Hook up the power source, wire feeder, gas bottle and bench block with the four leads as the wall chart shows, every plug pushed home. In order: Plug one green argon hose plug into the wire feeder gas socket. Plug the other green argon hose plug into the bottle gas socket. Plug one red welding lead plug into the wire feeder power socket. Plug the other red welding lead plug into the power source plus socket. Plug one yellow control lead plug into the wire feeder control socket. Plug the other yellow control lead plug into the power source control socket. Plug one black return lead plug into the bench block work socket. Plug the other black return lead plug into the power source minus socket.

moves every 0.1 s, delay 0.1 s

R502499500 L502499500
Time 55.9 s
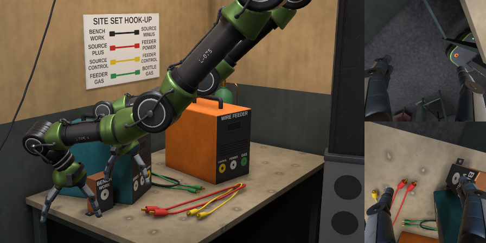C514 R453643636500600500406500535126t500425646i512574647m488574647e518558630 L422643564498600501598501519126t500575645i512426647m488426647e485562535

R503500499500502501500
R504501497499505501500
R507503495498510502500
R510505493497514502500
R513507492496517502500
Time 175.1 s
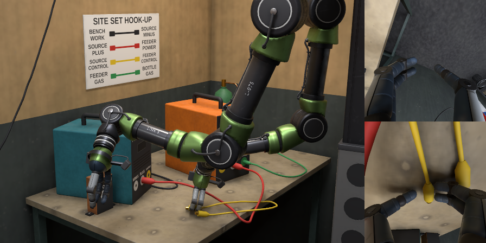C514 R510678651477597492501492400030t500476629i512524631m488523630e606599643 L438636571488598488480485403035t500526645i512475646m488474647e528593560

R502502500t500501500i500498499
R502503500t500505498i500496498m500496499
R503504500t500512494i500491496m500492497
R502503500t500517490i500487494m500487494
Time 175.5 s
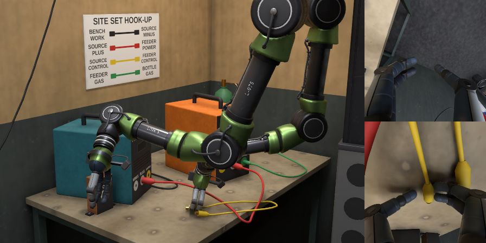C514 R510678651477597492501492400026t500478628i512521630m488521630e606599643 L438636571488598487480485403035t500526645i512475646m488474647e528593560

Rt500517490i500486494m500486494
Rt500513493i500487495m500488495
hold
Rt500512494m500488495
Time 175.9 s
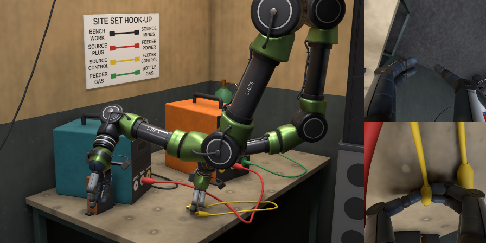C514 R510679651477597492501492400012t500487624i512517628m488516628e606599643 L438636571488598487480485403035t500526645i512475646m488474647e528593560

R501498500i500487495m500487495
R501495500t500513493m500487494
R501491500
R501487500i500486493m500487493
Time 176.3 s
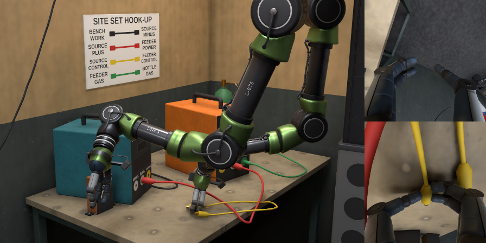C514 R510678651477597492501492400012t500487625i512516630m488516629e606599643 L438636571488598487480485403035t500526645i512475646m488474647e528593560

R501482500
R501477500
R501476500
R501477500
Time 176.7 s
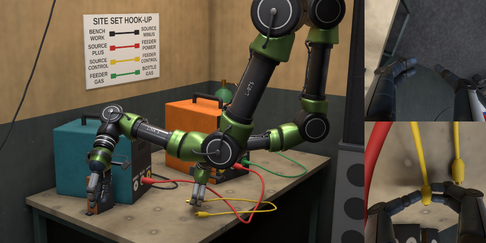C514 R510671651477597492501492400012t500487625i512516630m488516629e608599644 L438636571488598487480485403035t500526645i512475646m488474647e528593560

R501481500
R501486500
hold
hold
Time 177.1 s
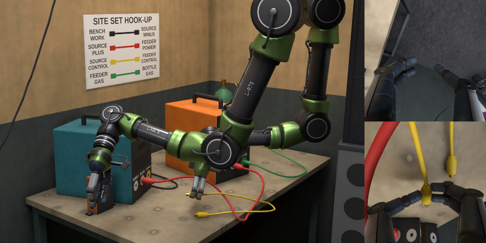C514 R510666651477597492501492400012t500487625i512516630m488516629e609599644 L438636571488598487480485403035t500526645i512475646m488474647e528593560

R501498500
hold
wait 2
R500495490500501500500
R500490480
